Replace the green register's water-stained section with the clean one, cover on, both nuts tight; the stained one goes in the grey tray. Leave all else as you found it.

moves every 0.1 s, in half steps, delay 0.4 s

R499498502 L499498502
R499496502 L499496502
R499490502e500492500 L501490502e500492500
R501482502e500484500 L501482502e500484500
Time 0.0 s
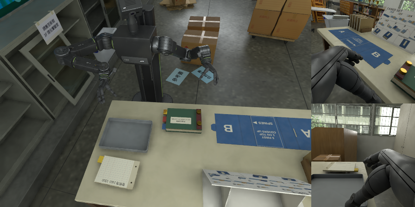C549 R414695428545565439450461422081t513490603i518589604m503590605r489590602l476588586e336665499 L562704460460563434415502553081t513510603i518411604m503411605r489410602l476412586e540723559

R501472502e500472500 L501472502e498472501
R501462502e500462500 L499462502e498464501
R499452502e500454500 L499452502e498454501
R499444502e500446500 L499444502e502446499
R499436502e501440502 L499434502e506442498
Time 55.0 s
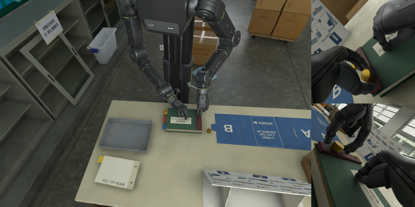C549 R524724408530586459552449431000t512540603i520541605m505542606r492535551l482533547e457668495 L543720415500600500512500599034t513484605i520438606m506438606r492466555l482467550e593652492

Lt501489496i499508497m499507497r500500498l500500499
Lt502480493i498510496m499509495l500500498
Lt502477492i498510496m499510495r500500497
L500500500500490500500i498511497m500510496l501500498
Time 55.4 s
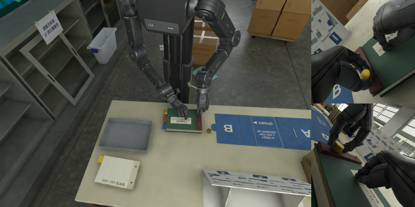C549 R524724408530586459552449431000t512540603i520541605m505542606r492535551l482533547e457668495 L543720415500600500512500599020t513478605i520446606m506446606r492466555l482467550e593652492

L499500498500472500500r500500498l501500498
L499500498500454500500r500500498e430528538
L498500499500442500500r500500498l500500498e426530531
L498498501500444500500e446524514
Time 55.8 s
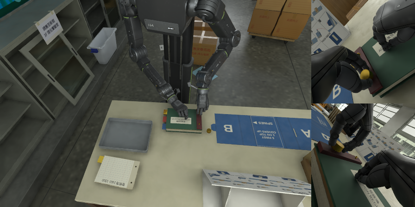C549 R524724408530586459552449431000t512540603i520541605m505542606r492535551l482533547e457668495 L543720415500600500511500599016t513476604i519448605m505447605r492466552l482467548e592653493

L500490500500454500500r500500498l500500498e466518504
L508482498500468500500e485508500
L524476495
L548484492r500499499l500499499
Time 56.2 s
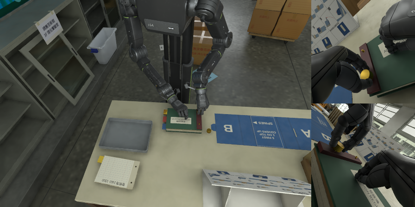C549 R524724408530586459552449431000t512541603i520541605m505542606r492535551l482533547e457668495 L543720415500600500483500599016t513476604i520448606m505447605r492466550l482467545e582657497

L574500488
L578528489
L560556490
L536572493r500499499l500499499
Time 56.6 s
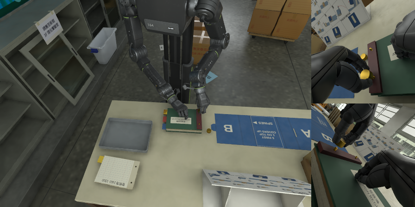C549 R524724408530586459552449431000t512541603i520541605m505542606r492535551l482533547e457668495 L547717414500600500469500595016t512476604i520448606m505447605r492466549l482467544e582657498

L516570497
L504558499
L500542500
L500528500
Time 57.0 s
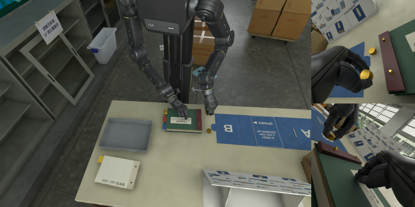C549 R524724408530586459552449431000t512540603i520541605m505542606r492535551l482533547e457668495 L557724413500600500469500595016t512476604i520448606m505447605r492465548l482466543e586655497

hold
L498506499
hold
hold
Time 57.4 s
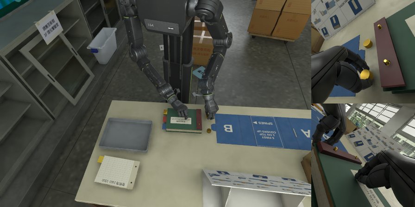C549 R524724408530586459552449431000t512540603i520541605m505542606r492535551l482533547e457668495 L558732413500600500469500595016t512476604i520448606m505447605r492465547l482465543e584657496

hold
R499510502i499497499 Lt501484495i499508497m499508497
R499504502t501494501i500504501m501501500r500500501 Lt500495499i500503499m500503499
R499496502t500480503i501517502m501516501r500499502l500500501 Lt500501500i500499500m500499500
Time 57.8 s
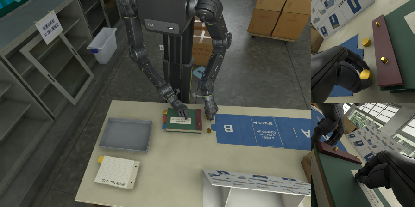C549 R524724408530586459552449431000t512540603i520541605m505542606r492535551l482533547e457668495 L558732413500600500469500595016t512476604i520448606m505447605r492465547l482465543e583657496

R499486502t500471502i500524501m500521500r500499504l501499502 Lt500501500i500499500
R497468503t500469502i501523499m500521499r500499502l501499502 Lt500501500i499498500m500498500
R490454509500502500500t500470500i499515497m499513499r500500502l500500501 Lt500501500i500497500m500497500
R465450523500512500500t500475499l500500501e485512561 Lt501505500i500492500m500494500r500500501l500501501
R436450538499524498500t500491499m500503500e494516598 L499496502t501507500i500491500m500492500
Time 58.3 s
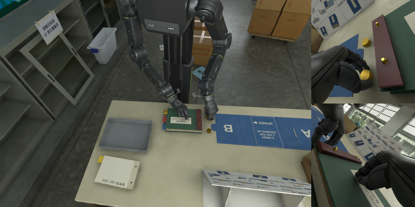C549 R524723408530587460552450431009t513533603i521554608m506555606r492534554l482533548e456668496 L558733413500600500469500595020t512479604i520447606m505445605r492465547l482465543e583657496

R410460555500536500500t500503501e507514632 L499476502t500505500m500494500r500501505l500502504e515492500
R392466564500544500500t500507501e521504646 L499454502500502500500t500502500r500501504e525484501
R383472569499546502500t500506501e535494648 L496434499500510500500
R377476571499548502500 L493428496500518500500r500500502l501500501
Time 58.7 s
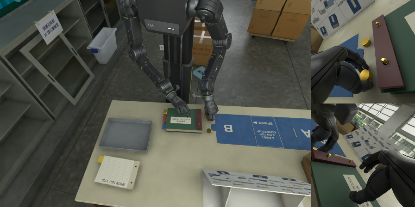C549 R520716411528587459548450428054t513502603i520569605m505568605r492534555l482533550e454670504 L558733413500600500469500595031t513483604i520439606m505439605r492465548l482466543e583657496

R377480571499548502500 L486434494500530500500l501500501
R379480570501548502500 L483446491500538500500r500500502l500500501
R391482562501542502500 L478458490500544500500l500500501
R409484553501536502500 L478468490500544500500r499500502l500500501
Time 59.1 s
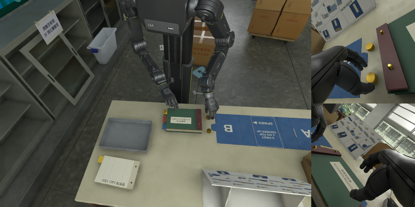C549 R502710421517587453529450418047t513509605i520569605m505569605r492534556l482533550e458670527 L557724412500600500473500596036t513485604i520436606m505436605r492466552l482467547e589654496

R440490535499524502500 L483478493500532500500l500500501
L491490497500518500500l500500501
R486498508 L496496499l500500502
R492500502500504500500
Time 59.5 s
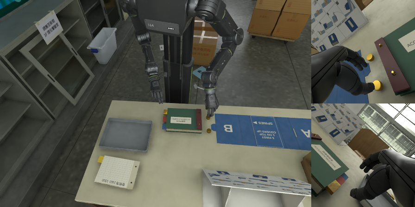C549 R484707431506587451510451414046t513510605i520569605m505569605r492534556l482533550e465665544 L555716411500600500496500600036t513485604i520436606m505436605r492466554l482467548e599648490

hold
hold
hold
hold
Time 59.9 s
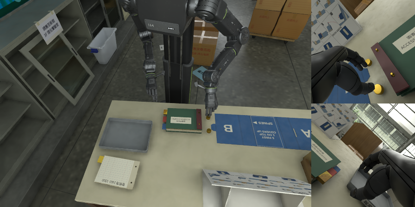C549 R480706433502587450505450413046t513510605i520569605m505569605r492534556l482533550e468663547 L554714410500600500504500600036t513485604i520436606m505436605r491466555l482467550e601647488

hold
L498498501
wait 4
Lt500503501i500496501m500504498
Lt500510501i498488501m499517489
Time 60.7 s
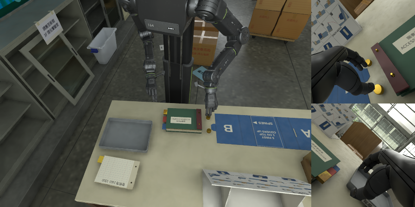C549 R480706433502587450504450413046t513510605i520569605m505569605r492534556l482533550e468663547 L554714410500600500504500600036t513485604i520436606m505436605r491466555l482467550e601646488

Lt500519500i495480499m499523476
Lt500521498i495480497m500521464
Lt500516498i495487497
Lm501502484
Lm500500493
hold
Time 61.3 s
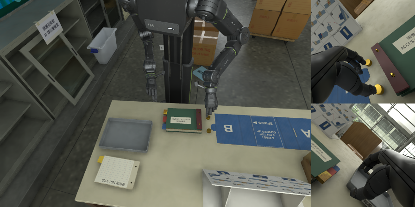C549 R480706433502587450504450413046t513510605i520569605m505569605r492534556l482533550e468663547 L554714410500600500504500600048t512499605i516420606m504457587r491466555l482467550e601646488

Lt500498501i500503501
L494500500497512497500t500491500i500510499
L489500499491530492500t500487496i500516491
L486500496488544489500t500488494i500515487
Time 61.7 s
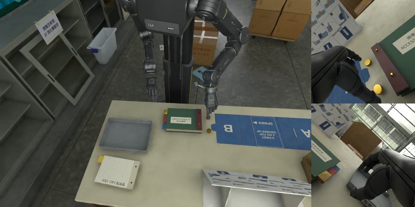C549 R480706433502587450504450413046t513510605i520569605m505569605r492534556l482533550e468663547 L554714410500600500504500600061t512511603i513411604m505463563r491466555l482467550e601646488

L486500494486552488500i500509489
L484502495486556488500i500503495e537468455
L484502496484556488500i500502499e535468452
L484502496483558486500t499505489i500501500e532468448
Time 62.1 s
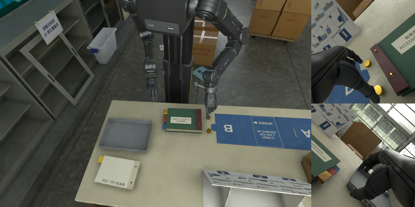C549 R480706433502587450504450413046t513510605i520569605m505569605r492534556l482533550e468663547 L553714410502600497513502599043t512500602i513426599m505463562r491466555l482467550e604645486

L484500496483558486500t499500488
L484500496485558486500t500498493
L484500496486556488500t500496495
L484502495486556488500t500498499i500501500
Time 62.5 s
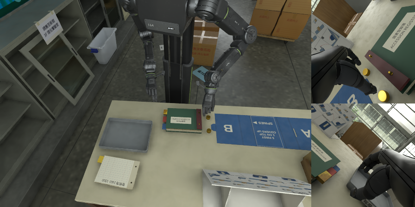C549 R480706433502587450504450413046t513510605i520569605m505569605r492534556l482533550e468663547 L551715409507599487543509590033t513493601i513432591m505463562r491466555l482467550e609640478

L486502496486556488500t500496501i501505499m500500499r500500499l501500499
L486502496486556488500t500499500i500499500m501500500r500501500l501500500
L486500496486554488500t501499498i500498500
L488502495486550488500t500500498m500500501
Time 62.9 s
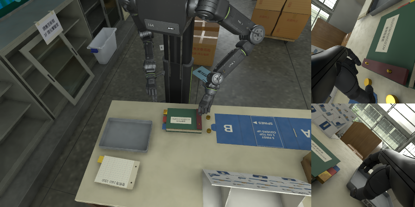C549 R480706433502587450504450413046t513510605i520569605m505569605r492534556l482533550e468663547 L548715407509597476570511570030t513491591i513433592m505463562r491466555l482467550e613635470

L488502495486548488500t500500499
L488504495486548490500
L488504495486548490500
L488506495488548489500
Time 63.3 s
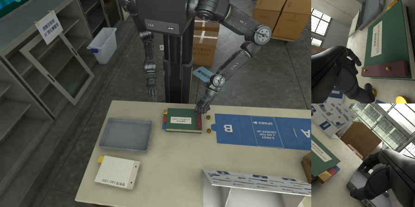C549 R480706433502587450504450413046t513510605i520569605m505569605r492534556l482533550e468663547 L546715406507594465589510544028t513489591i513433591m506463562r491467555l482467550e615631460

L491510497488548489500
L491518497488544489500
L493528496489538491500
L493526498492528494500
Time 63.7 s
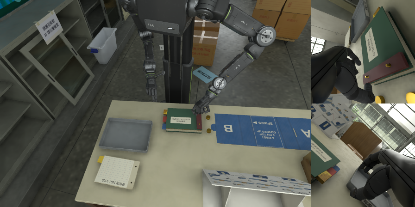C549 R480706433502587450504450413046t513510605i520569605m505569605r492534556l482533550e468663547 L544716405502590457598507517028t513489590i513432591m505463563r491467555l482467550e615628452

L496518499
hold
hold
hold
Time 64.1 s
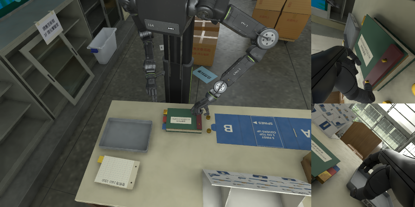C549 R480706433502587450504450413046t513510605i520569605m505569605r492534556l482533550e468663547 L542719404496587451600501493028t513489590i513432591m505463563r491467555l482467550e613628445

hold
L501510502
L501522502
L501532502
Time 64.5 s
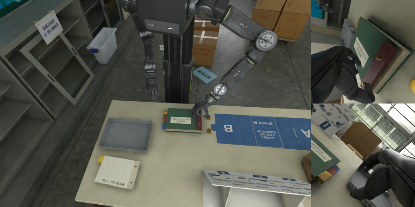C549 R480706433502587450504450413046t513510605i520569605m505569605r492534556l482533550e468663547 L542721404494586450599500488028t513489590i513432591m505463563r491467555l482467550e613628444

L499532504501500498500
L499524504
hold
hold
hold
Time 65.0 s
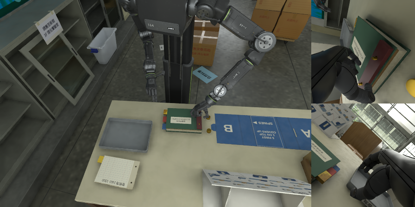C549 R480706433502587450504450413046t513510605i520569605m505569605r492534556l482533550e468663547 L542724404494587450599500488028t513489590i513432591m505463563r491467555l482467550e611632445

Lt500498500i500503501
Lt501492500i501508501
L499500502500500500500t501490500
Lt500497499i500504499m500500499r500500499l500500499
L500502500t500495498i501507497m500500497r500500498l500500498
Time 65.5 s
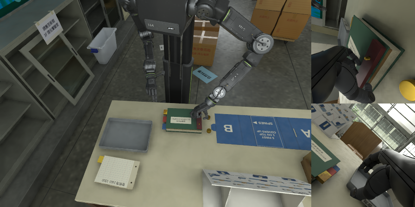C549 R480706433502587450504450413046t513510605i520569605m505569605r492534556l482533550e468663547 L542727404495587451599499488028t513489590i513433591m505463563r491467555l482467550e611632445

Lt501491497i502511496r500500497
Lt501490498m500500497l501500498
R499500502 L499492502t501493499i501506499m500500497r500500498l501499498
L498486501t501495499i501505499r500500498
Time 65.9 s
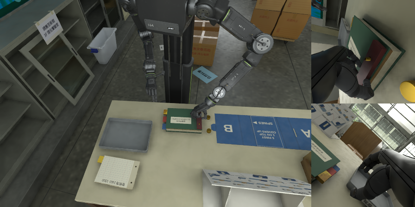C549 R480706433502587450504450413046t513510605i520569605m505569605r492534556l482533550e468663547 L542726404494587451599500488018t513481590i514438591m505463562r491467555l482467550e611632445

L498474501t500497499i500504499m500500497r500500498l500500498
L498466501r500500498l500500498
L501460502t501495499i501506499m500500498r500500498
L499460502t501494498i501507498m500500498r500499498l500499498
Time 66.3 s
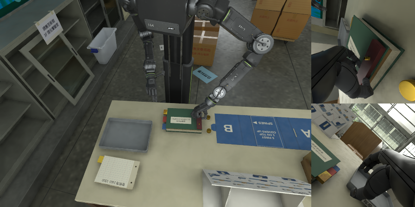C549 R480706433502587450504450413046t513510605i520569605m505569605r492534556l482533550e468663547 L542726404495587451599500488013t514478590i515442590m505463558r491467552l482467547e611632445

L498470501t501492498i501508497m500500498r500499498
L498482501t501491497i501509496m500499498
Lt502490497i502511496r500499499l500499499
Lt502488496i502512495
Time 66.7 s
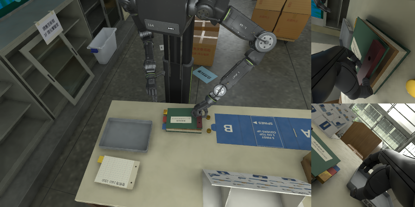C549 R480707433502587450504450413046t513510605i520569605m505569605r492534556l482533550e468663547 L542721404495587451599499488013t513479590i515442591m505463555r492467550l482467545e613627443

Li502512494r500499499
Lr500499499
L490498488499492502500
L476498461499478502500
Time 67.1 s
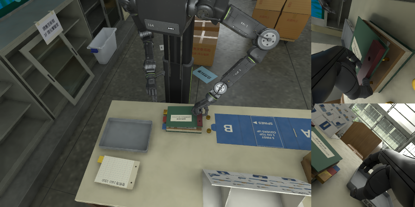C549 R480707433502587450504450413046t513510605i520569605m505569605r492534556l482533550e468663547 L542718404495587451599499488014t513479590i515442592m505462553r492465548l482465543e614625443

L459498435497464505500
L450498417497452505500
L443498409497446505500
L440498405497444505500
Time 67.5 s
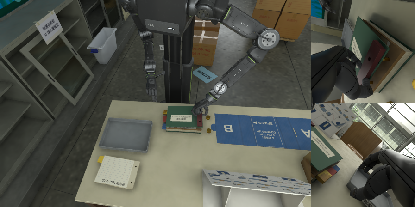C549 R480706433502587450504450413046t513510605i520569605m505569605r492534556l482533550e468663547 L542718403495587450600500490014t513479590i514442591m505462553r492464547l482465543e613627443

L439498403498444507500
L441498401496442507500e423578488
L441502403495444506500
L445510408495446506500
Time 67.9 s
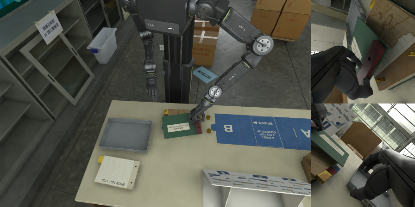C549 R480707433502587450504450413046t513510605i520569605m505569605r492534556l482533550e468663547 L535718389506586450599502517014t513479590i514442591m505462553r492464547l482465543e606637441

L454528424497456505500
L468552449497468503500
L481566470
L491568490498492501500
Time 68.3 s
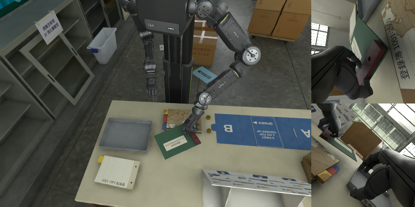C549 R480707433502587450504450413046t513510605i520569605m505569605r492534556l482533550e468663547 L526719373519586453588506547014t513479590i514442591m505462553r492464547l482465543e592650439

L496558499
L499546502
L499530504
hold
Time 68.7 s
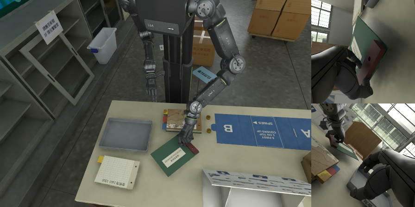C549 R480707433502587450504450413046t513510605i520569605m505569605r492534556l482533550e468663547 L521727364526586456579508561014t513479590i514442591m505462553r492464547l482465543e579658439

hold
hold
hold
Lt501494498i501507497
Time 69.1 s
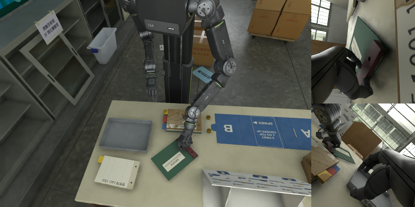C549 R480707433502587450504450413046t513510605i520569605m505569605r492534556l482533550e468663547 L521735364526586456578508562014t513479590i514442591m505462553r492464547l482465543e575661441

Lt501500500i500501500
Lt500501500i500499500
Lt500502500i500498500
Lt500503500i500498499
Lt500504501i500497500
Lt500510501i499492500m500501503r500500502l500501502
Lt499511501m500501506r500501503l501502503
Lt500507500m500501506r500501506l501502504
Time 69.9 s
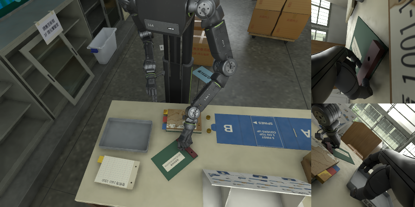C549 R480707433502587450504450413046t513510605i520569605m505569605r492534556l482533550e468663547 L521735364526586456578508561016t512480590i514440591m505462553r492464547l482465543e575661441

Lt501501500m500500505r500501505
Re485502498 Lm500500504r500500503
Re466506498 Lr500500502l500500501
Re446510495 Ll500500501
